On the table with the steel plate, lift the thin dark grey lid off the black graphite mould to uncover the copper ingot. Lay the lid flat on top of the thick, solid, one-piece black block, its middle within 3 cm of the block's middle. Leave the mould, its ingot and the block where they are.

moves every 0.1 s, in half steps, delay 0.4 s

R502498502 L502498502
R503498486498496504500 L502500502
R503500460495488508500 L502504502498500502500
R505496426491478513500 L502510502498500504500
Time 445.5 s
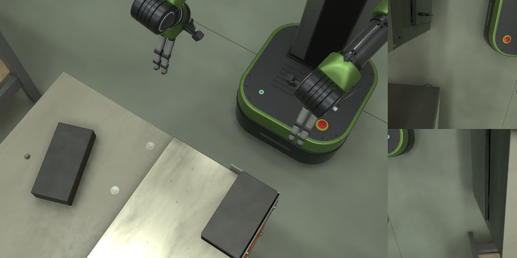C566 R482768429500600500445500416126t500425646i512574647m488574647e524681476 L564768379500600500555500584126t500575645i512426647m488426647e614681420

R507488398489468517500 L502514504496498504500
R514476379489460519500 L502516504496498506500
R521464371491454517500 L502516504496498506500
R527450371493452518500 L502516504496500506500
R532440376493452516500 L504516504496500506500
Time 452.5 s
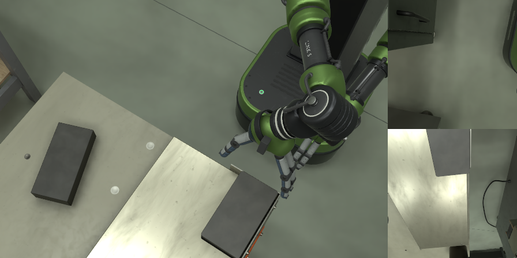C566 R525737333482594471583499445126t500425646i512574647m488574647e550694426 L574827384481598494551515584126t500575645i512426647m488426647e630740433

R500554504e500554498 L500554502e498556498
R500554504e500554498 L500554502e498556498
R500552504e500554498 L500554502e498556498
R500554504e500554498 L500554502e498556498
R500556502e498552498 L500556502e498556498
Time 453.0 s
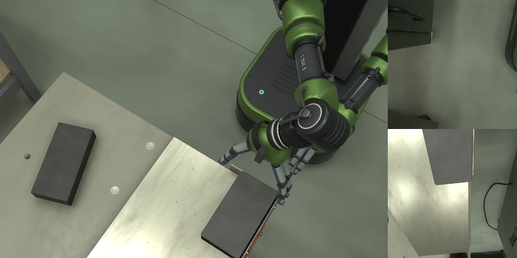C566 R525749333482594471583499445126t500425646i512574647m488574647e550706426 L574839384481598494551515584126t500575645i512426647m488426647e630751432

R500556502e498554498 L500556502e498556498
R500556502e498554498 L500556502e498556498
R500554504e500554498 L500554500e498556498
R500554504e500554498 L500554500e498556498
R500554504e500554498 L500556500e498556498
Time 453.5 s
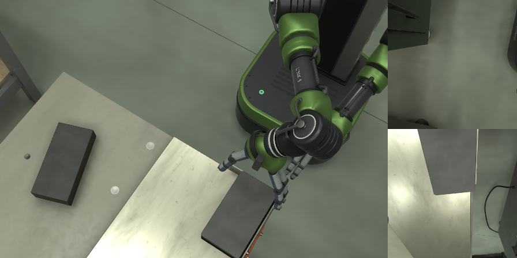C566 R525760333482594471583499445126t500425646i512574647m488574647e550718426 L574850384481598494551515584126t500575645i512426647m488426647e630763433

R500556502e500554498 L500556502e498556498
R500554502e498554498 L500554502e500556498
R500548502e498552498 L500548502e500556500
R500540504e498550498 L500542502e502556502
R500532504e498540498 L500534502e502544502
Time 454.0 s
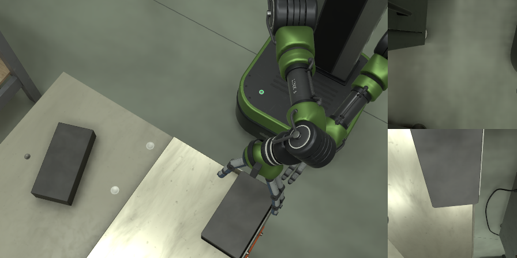C566 R525772333482594471583499445126t500425646i512574647m488574647e550729426 L574862384481598494551515584126t500575645i512426647m488426647e630775432

R500524504e498528498 L500524502e500532500
R500514502 L500516502e498518498
L500508502
hold
hold
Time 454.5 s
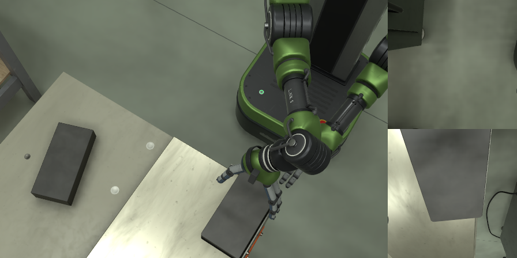C566 R525781333482594471583499445126t500425646i512574647m488574647e550740426 L574872384481598494551515584126t500575645i512426647m488426647e630786433

hold
R500508504e500506500 L500508500e498506498
R500520504e500518500 L500520500e498518498
R498530504e500528500 L500530502e500530498
R498528502e498528498 L500528502e500530500
R500518502
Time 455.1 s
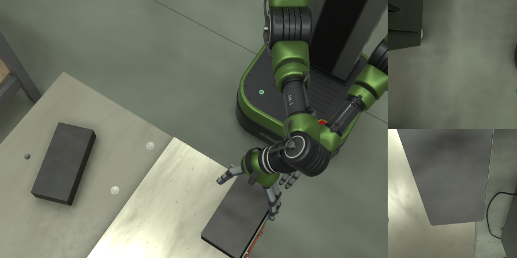C566 R525783333482594471583499445126t500425646i512574647m488574647e550742425 L574874384481598494551515584126t500575645i512426647m488426647e630788433

R500506502
hold
hold
R496528494
R491554483500498500500t500504500i500496500m500496500 L500500500
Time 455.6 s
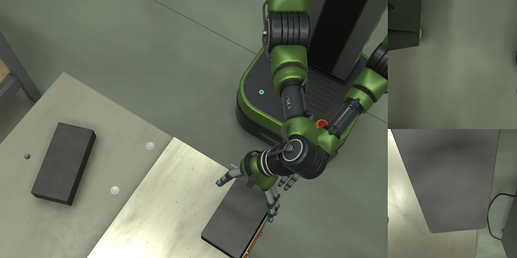C566 R525788333482594471583499445126t500425646i512574647m488574647e550747426 L574878384481598494551515584126t500575645i512426647m488426647e630793433

R487572479t500507503i500495502m500495502
R487574481t500503500i500498500m500498500
R491558487t500507502i500495502m500495502
R496542496t500517503i500487503m500487503
R500522500t500501500i500499500m500499500
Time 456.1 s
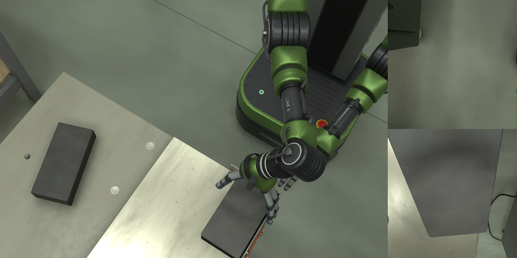C566 R525792332482594471584499445126t500426646i512573647m488573647e550746425 L574879384481598494551515584126t500575645i512426647m488426647e630793433

R500510504t500506501i500495501m500495501
Rt500491497i500507497m500507497
Ri500502497m500503497
Rt500493498i500494498m500494498
Ri500490499m500490499
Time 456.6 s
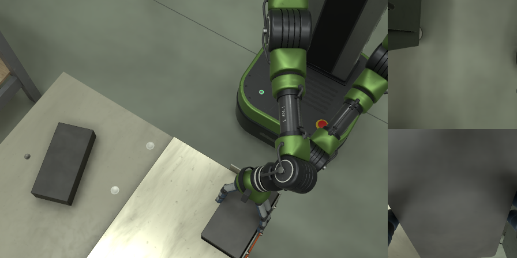C566 R523803329482594471584499445110t500437648i512564649m488564649e549739421 L574879384481598494551515584126t500575645i512426647m488426647e630793433

Ri500489500m500489500
Rt500507502i500497501m500498501
Rt500522505i500488503m500488503
Rt500536504i500477502m500478502
R500498504t500536502i500472501m500472501
